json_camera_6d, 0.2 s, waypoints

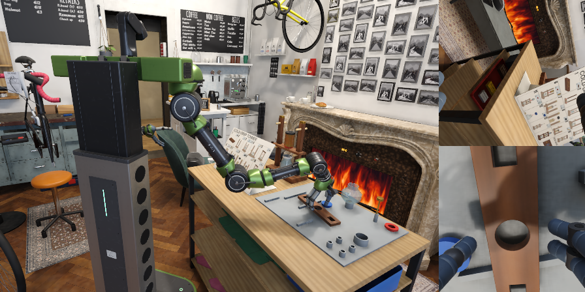R 464 274 1173, -6 93 37, -94 8 -34, 71, tips 0 -44 146, 12 44 147, -12 43 146. L -362 -63 1709, 86 31 42, 50 -70 -51, 126, tips 0 75 145, 12 -74 147, -12 -74 147. Base. Camera 657, 2 -95 -31
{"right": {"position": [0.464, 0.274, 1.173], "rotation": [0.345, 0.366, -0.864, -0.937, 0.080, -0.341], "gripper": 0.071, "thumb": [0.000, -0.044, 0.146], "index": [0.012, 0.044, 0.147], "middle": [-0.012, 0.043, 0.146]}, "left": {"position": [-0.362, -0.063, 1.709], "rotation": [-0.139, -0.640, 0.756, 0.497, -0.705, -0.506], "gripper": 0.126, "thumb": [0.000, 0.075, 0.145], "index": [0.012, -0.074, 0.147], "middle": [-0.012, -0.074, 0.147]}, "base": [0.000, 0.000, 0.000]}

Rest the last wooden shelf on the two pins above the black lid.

{"right": {"position": [0.464, 0.291, 1.178], "rotation": [0.345, 0.366, -0.864, -0.937, 0.081, -0.340], "gripper": 0.062, "thumb": [0.000, -0.039, 0.146], "index": [0.012, 0.039, 0.147], "middle": [-0.012, 0.038, 0.146]}, "left": {"position": [-0.362, -0.063, 1.709], "rotation": [-0.138, -0.641, 0.755, 0.497, -0.704, -0.507], "gripper": 0.126, "thumb": [0.000, 0.075, 0.145], "index": [0.012, -0.074, 0.147], "middle": [-0.012, -0.074, 0.147]}, "base": [0.000, 0.000, 0.000]}
